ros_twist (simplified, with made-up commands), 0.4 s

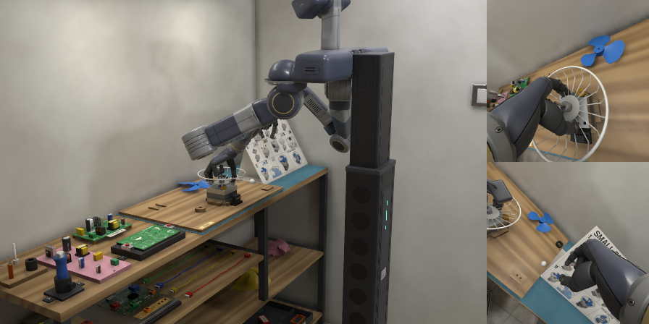R 404 -235 1041, 0 0 -100, 98 20 0, 11, tips 15 28 124, 15 65 126, 7 44 74, -10 41 66, -21 39 60. L 435 44 913, -3 -3 -100, -92 -39 4, 66, tips 15 -9 124, 22 -90 125, 8 -90 125, -10 -43 56, -22 -42 51. Base. Camera -680 1646 1476, 52 -82 -24, -84 -53 -2

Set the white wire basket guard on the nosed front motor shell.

right_twist: {linear: {x: 0.000, y: 0.000, z: 0.000}, angular: {x: 0.00, y: 0.00, z: 0.00}}
right_gripper: {position: 0.012}
right_thumb: {thumb_x: 0.000, thumb_y: 0.000, thumb_z: 0.000}
right_index: {index_x: 0.000, index_y: 0.000, index_z: 0.000}
right_middle: {middle_x: 0.000, middle_y: 0.000, middle_z: 0.000}
right_ring: {ring_x: 0.000, ring_y: 0.000, ring_z: 0.000}
right_little: {little_x: 0.000, little_y: 0.000, little_z: 0.000}
left_twist: {linear: {x: -0.001, y: 0.000, z: -0.001}, angular: {x: 0.00, y: 0.00, z: 0.00}}
left_gripper: {position: 0.096}
left_thumb: {thumb_x: -0.001, thumb_y: 0.074, thumb_z: -0.001}
left_index: {index_x: -0.001, index_y: -0.050, index_z: -0.003}
left_middle: {middle_x: 0.001, middle_y: -0.046, middle_z: 0.001}
left_ring: {ring_x: 0.001, ring_y: 0.004, ring_z: 0.021}
left_little: {little_x: 0.001, little_y: 0.008, little_z: 0.016}
cmd_vel: {linear: {x: 0.000, y: 0.000}, angular: {z: 0.000}}
